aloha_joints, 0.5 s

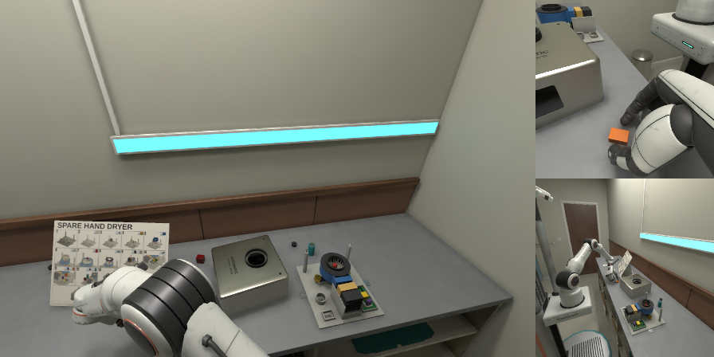R joints -49 50 80 -60 111 165, 504 279 21, 39 -35 -85, -69 -73 -2, 22, tips 22 36 176, 22 97 178, 9 62 105, -14 57 94, -31 55 85. Torso joints 541. Base. Camera 30 137 776, 86 -21 -47, -24 -97 0
[-0.847, 0.869, 1.397, -1.040, 1.936, 2.886, 0.16, 0.022, 0.036, 0.176, 0.022, 0.097, 0.178, 0.009, 0.062, 0.105, -0.014, 0.057, 0.094, -0.031, 0.055, 0.085, 0.541, 0.000, 0.000, 0.000]

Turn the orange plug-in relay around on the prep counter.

[-0.847, 0.870, 1.397, -1.035, 1.933, 2.885, 0.12, 0.022, 0.040, 0.176, 0.021, 0.093, 0.178, 0.009, 0.062, 0.105, -0.014, 0.057, 0.093, -0.030, 0.056, 0.084, 0.541, 0.000, 0.000, 0.000]
